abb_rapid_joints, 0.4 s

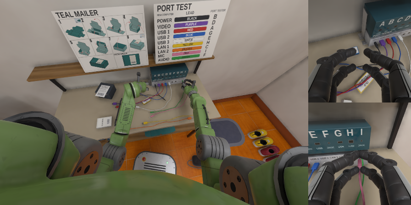R joints 3 -23 90 7 93 -16 1, 703 -172 109, 94 19 -28, 20 -98 1, 0, tips 18 -6 146, 18 5 146, -18 8 147, -18 -8 147. L joints -7 -33 66 84 153 81 -108, 585 157 162, 74 -2 -67, -2 -100 1, 13, tips 18 15 146, 18 -14 147, -18 -14 147, -18 14 147. Torso joints 702. Base. Camera 100 9 733, 52 7 -85, 13 -99 0
T_ROB_R: MoveAbsJ [3.3,-23.0,90.1,6.6,92.6,-16.1,0.6], vmax, fine, tool0;
T_ROB_R: g_MoveTo 0.0;
T_ROB_R: Set_thumb [18.4,-5.8,145.9];
T_ROB_R: Set_index [18.4,5.2,145.6];
T_ROB_R: Set_middle [-18.4,8.1,146.7];
T_ROB_R: Set_ring [-18.4,-8.1,146.8];
T_ROB_L: MoveAbsJ [-6.5,-33.3,66.4,83.7,152.6,81.4,-107.9], vmax, fine, tool0;
T_ROB_L: g_MoveTo 13.2;
T_ROB_L: Set_thumb [18.4,14.7,146.5];
T_ROB_L: Set_index [18.4,-14.5,146.6];
T_ROB_L: Set_middle [-18.4,-14.5,146.6];
T_ROB_L: Set_ring [-18.4,14.5,146.6];
Set_torso [701.5];
Set_base [0.0,0.0,0.0];

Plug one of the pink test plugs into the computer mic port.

T_ROB_R: MoveAbsJ [4.7,-15.2,79.9,5.8,91.3,-24.4,3.3], vmax, fine, tool0;
T_ROB_R: Set_thumb [18.4,3.0,141.9];
T_ROB_R: Set_index [18.4,-8.0,139.5];
T_ROB_R: Set_middle [-18.4,-8.4,139.1];
T_ROB_R: Set_ring [-18.4,8.5,139.1];
T_ROB_L: MoveAbsJ [-6.5,-33.3,66.4,83.7,152.6,81.5,-107.9], vmax, fine, tool0;
T_ROB_L: g_MoveTo 12.9;
T_ROB_L: Set_thumb [18.4,14.8,147.0];
T_ROB_L: Set_index [18.4,-14.8,146.7];
T_ROB_L: Set_middle [-18.4,-14.7,146.7];
T_ROB_L: Set_ring [-18.4,14.8,146.7];
Set_torso [700.7];
Set_base [0.2,0.0,0.0];
